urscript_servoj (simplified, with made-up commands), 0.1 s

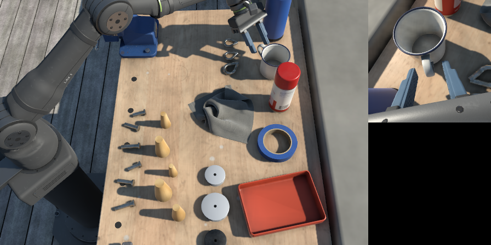R joints 10 65 37 -44 78 -84, 747 -278 61, -7 -68 -73, -100 10 0, 44. Camera 84 -731 1037, 27 38 -88, 73 -68 -7
servoj([0.1693, 1.1402, 0.6533, -0.7656, 1.3612, -1.4736])
rq_move(154)

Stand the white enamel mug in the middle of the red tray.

servoj([0.1751, 1.1495, 0.6609, -0.7684, 1.3427, -1.4655])
